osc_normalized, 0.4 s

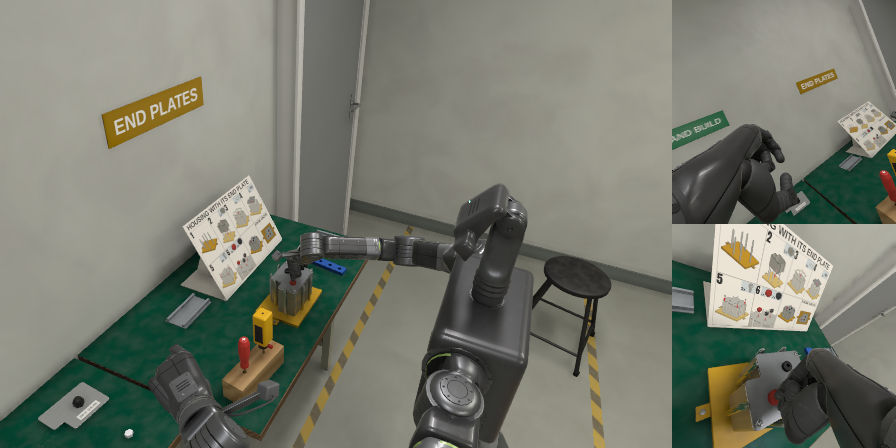R 560 -320 138, 1 1 -100, 70 -71 0, 0, tips 21 44 81, 17 46 124, 6 44 75, -10 40 66, -22 39 60. L 447 342 447, 44 -49 -75, -74 27 -61, 7, tips 18 -31 106, 18 -63 108, 6 -44 74, -10 -40 66, -21 -39 60. Base. Camera 39 782 1138, 28 -79 -54, -93 -37 7

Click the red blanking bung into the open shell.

[-0.004, -0.003, 0.249, -0.038, -0.039, 0.069, 1.00, 0.000, 0.000, 0.000, 0.003, -0.002, -0.004, 0.000, 0.000, 0.000, 0.000, 0.000, 0.000, 0.000, 0.000, 0.000, 0.013, -0.003, -0.004, 0.000, 0.000, 0.000, 0.85, 0.000, 0.000, 0.000, 0.000, 0.000, 0.000, 0.000, 0.000, 0.000, 0.000, 0.000, 0.000, 0.000, 0.000, 0.000, 0.000, 0.000, 0.000]
